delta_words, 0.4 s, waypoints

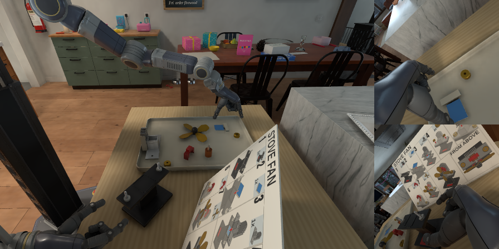R -177 413 248, 57 18 80, 82 1 -58, 46, tips 15 5 124, 15 88 125, 6 44 74, -10 40 66, -21 39 60. L 176 432 706, 0 100 0, -100 0 -4, 71, tips 15 12 123, 15 -105 124, 6 -43 74, -10 -40 66, -21 -39 60. Base. Camera 497, 0 56 83, 100 1 0

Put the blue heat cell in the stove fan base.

R up 1 open 1t500500500i500500500m500500500r500501500l500500500 L up 1 close 1t500500500i500501501m500500500r500500500l500500500
